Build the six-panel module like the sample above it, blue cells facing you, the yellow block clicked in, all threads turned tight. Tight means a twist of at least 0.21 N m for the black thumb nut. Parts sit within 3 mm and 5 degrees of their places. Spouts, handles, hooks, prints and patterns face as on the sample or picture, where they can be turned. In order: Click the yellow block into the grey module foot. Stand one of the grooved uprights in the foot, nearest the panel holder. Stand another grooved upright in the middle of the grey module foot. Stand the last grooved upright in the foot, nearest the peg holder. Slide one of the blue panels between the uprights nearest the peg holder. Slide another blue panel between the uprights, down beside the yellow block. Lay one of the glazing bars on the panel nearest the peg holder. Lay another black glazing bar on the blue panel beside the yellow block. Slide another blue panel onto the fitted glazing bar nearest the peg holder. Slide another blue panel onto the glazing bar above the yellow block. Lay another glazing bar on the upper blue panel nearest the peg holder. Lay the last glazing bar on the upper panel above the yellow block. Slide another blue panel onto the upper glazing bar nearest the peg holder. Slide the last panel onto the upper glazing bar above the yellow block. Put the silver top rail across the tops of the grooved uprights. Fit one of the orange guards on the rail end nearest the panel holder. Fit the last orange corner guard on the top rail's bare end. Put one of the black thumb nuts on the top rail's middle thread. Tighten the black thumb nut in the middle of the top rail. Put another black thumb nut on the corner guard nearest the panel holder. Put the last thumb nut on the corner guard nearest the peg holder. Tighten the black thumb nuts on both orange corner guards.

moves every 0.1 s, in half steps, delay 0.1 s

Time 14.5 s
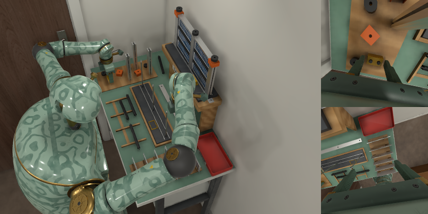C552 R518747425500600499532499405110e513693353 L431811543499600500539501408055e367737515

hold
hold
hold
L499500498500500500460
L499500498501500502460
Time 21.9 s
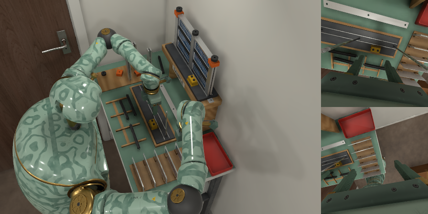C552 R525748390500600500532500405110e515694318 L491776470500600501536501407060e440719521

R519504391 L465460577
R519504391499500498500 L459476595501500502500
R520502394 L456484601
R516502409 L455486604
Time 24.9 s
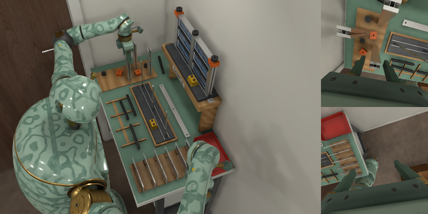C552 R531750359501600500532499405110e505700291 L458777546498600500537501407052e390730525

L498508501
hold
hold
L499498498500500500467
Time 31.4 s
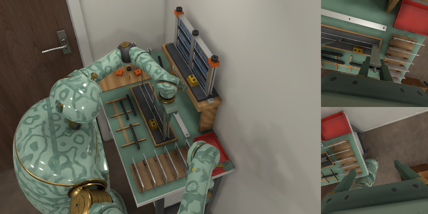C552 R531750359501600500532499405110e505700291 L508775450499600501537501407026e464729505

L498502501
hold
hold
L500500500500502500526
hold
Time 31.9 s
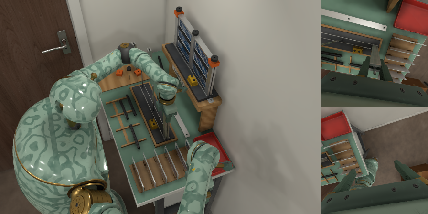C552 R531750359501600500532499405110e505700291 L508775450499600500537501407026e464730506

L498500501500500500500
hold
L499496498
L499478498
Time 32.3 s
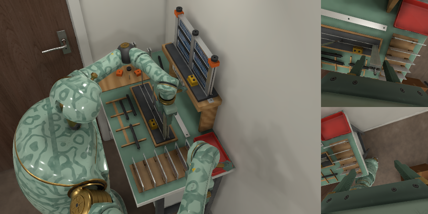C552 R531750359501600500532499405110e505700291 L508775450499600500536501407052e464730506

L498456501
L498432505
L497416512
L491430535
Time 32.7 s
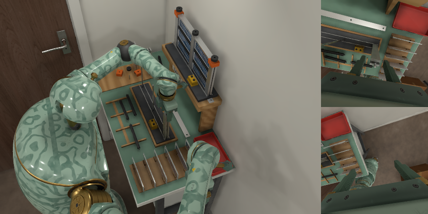C552 R531750359501600500532499405110e505700291 L508765451499600500536501407052e463721506

L486456561
L481482585
L478498598
L479504604
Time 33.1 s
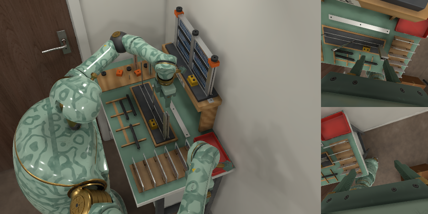C552 R531750359501600500532499405110e505700291 L505757465499600500536500407052e452718514

L479504604
L477506605
L478506607
L478504607
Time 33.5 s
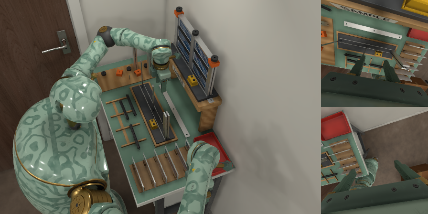C552 R531750359501600500532499405110e505700291 L500758487499600500536500407052e437718522

L478504607
L478504607
L478506607
L479506604
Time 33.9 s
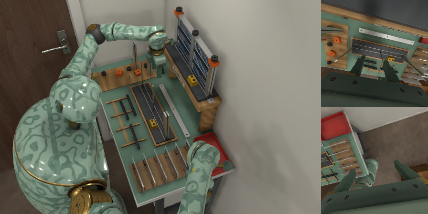C552 R531750359501600500532499405110e505700291 L496759510499600500536500407052e426719525

L479504604
L479504604
L480504606
L480504606
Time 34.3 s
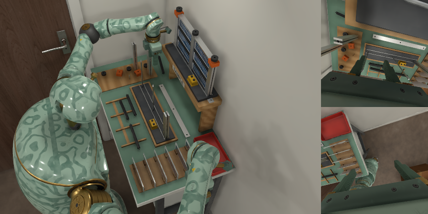C552 R531750359501600500532499405110e505700291 L491761532498600499536500407052e421719526

L479506604
L481512594
L484518577
L492512545
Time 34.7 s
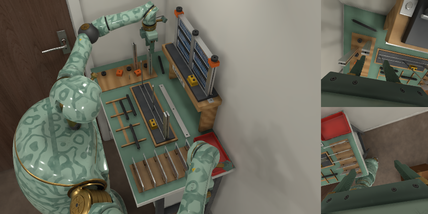C552 R531750359501600500532499405110e505700291 L486763553498600499536500407052e421720526

hold
L502498499
hold
hold
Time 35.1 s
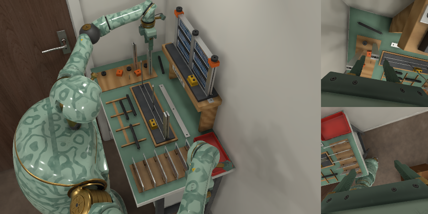C552 R531750359501600500532499405110e505700291 L485764557498600500536501407052e422720526

L502512499502500499500
L501524497
L501536497
L501542497500498500500
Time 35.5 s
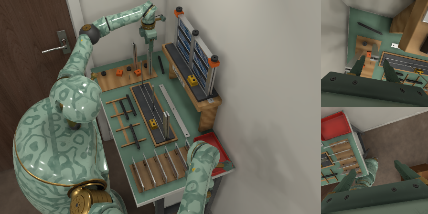C552 R531750359501600500532499405110e505700291 L486768557498600501536501407052e421722526

L500542500
L498536501
L497526499
L499516498
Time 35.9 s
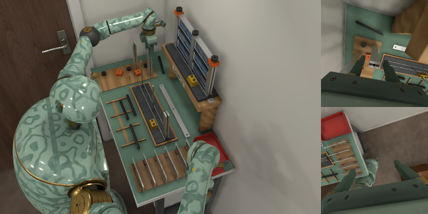C552 R531750359501600500532499405110e505700291 L486776557498600501537502407052e421725527

hold
L500502500
hold
L500498500500500500467
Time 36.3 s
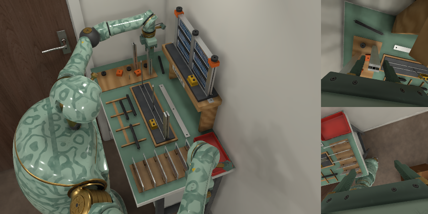C552 R531750359501600500532499405110e505700291 L486778557498600501537502407052e421726527

hold
L499498498
hold
L497486499
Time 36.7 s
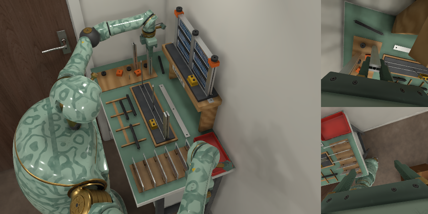C552 R531750359501600500532499405110e505700291 L486778557498600501537502407026e421726527

L498464501500500500492
L499436498
L499408494
L500398480
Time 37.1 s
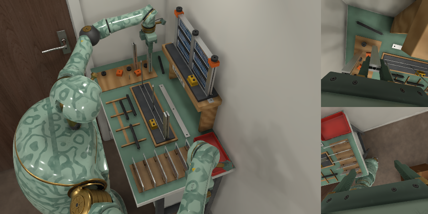C552 R531750359501600500532499405110e505700291 L486766556498600501537502407026e422721526

L502404462
L506418440
L506430421
L507436409
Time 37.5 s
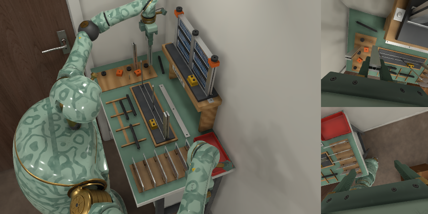C552 R531750359501600500532499405110e505700291 L487748545498600501537502407026e421714525

L507440403
L508440400
L508440400e511460486
L509438402498502501500e516454482
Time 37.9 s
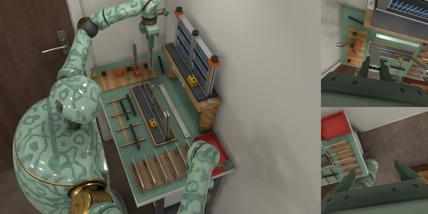C552 R531750359501600500532499405110e505700291 L489736525499600501537501407026e423707523

L508438400e519450478
L508440400
L508440400
L507444403e528454470
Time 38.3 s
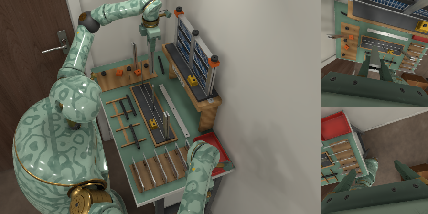C552 R531750359501600500532499405110e505700291 L491723504499600501537501407026e428697518

L507450409e527456468
L505478428
L502520462
L501538488
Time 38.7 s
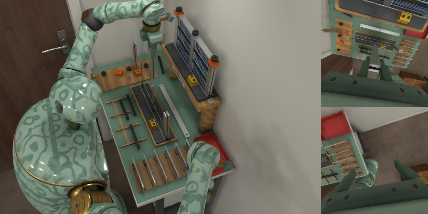C552 R531750358501600500532499405110e505700291 L493719489499600501536501407026e432693514

L498524501
L497506499
hold
hold
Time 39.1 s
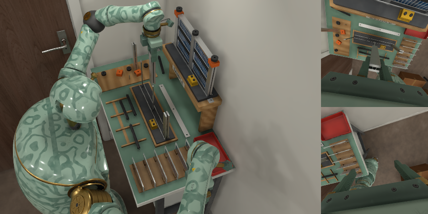C552 R531750359501600500532499405110e505700291 L493722489499600500536501407026e433696516

hold
hold
hold
L502506499
L503514501
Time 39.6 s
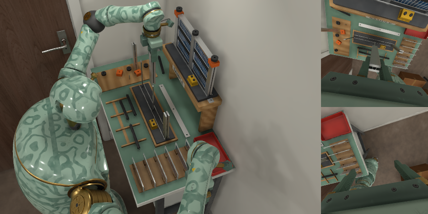C552 R531750359501600500532499405110e505700291 L493722489499600500536501407026e433696516

L503516501
L500512500
L497508499
L497504499
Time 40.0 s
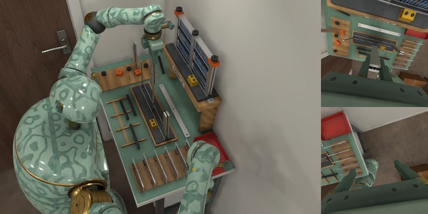C552 R531750359501600500532499405110e505700291 L493726489499600500536501407026e433698517

hold
hold
hold
L499516498
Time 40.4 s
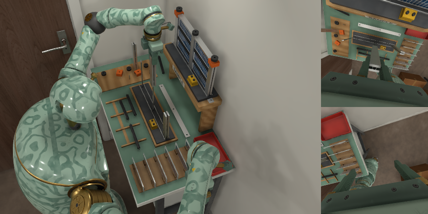C552 R531750359501600500532499405110e505700291 L493726489499600500536501407026e433698517

L497538499
L498564501
L498580501
L498588501
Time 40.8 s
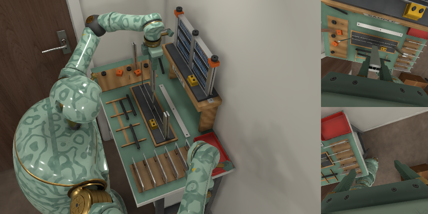C552 R531750359501600500532499405110e505700291 L493739489499600501536501407026e433706520

L497590499
L499588498
L497588499
L498588501
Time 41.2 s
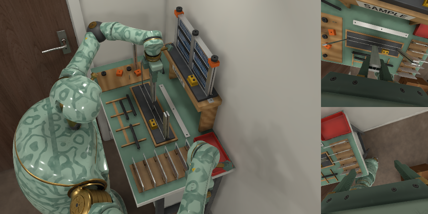C552 R531750359501600500532499405110e505700291 L493758489499600501536501407026e432717523

L498586501
L499568498
L497548499
L497528499
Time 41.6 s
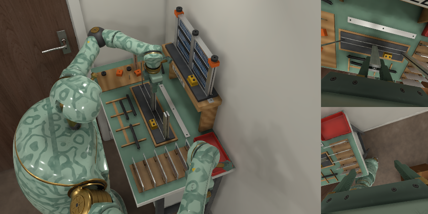C552 R531750359501600500532499405110e505700291 L493773489499600501536501407026e431724524

L498512501
L500504500
hold
hold
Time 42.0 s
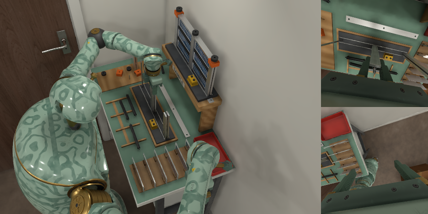C552 R531750359501600500532499405110e505700291 L493775489499600501536501407026e431725525

hold
L500502500500500500526
hold
hold
hold
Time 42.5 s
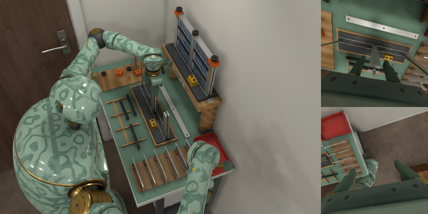C552 R531750359501600500532499405110e505700291 L493776489499600501536501407052e431725525

L497486499
L497468499
L498444501
L498422505
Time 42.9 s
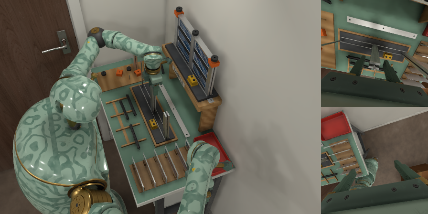C552 R531750359501600500532499405110e505700291 L493769489499600501536501407052e431722524

L492422521
L485444544
L474470569
L469492586
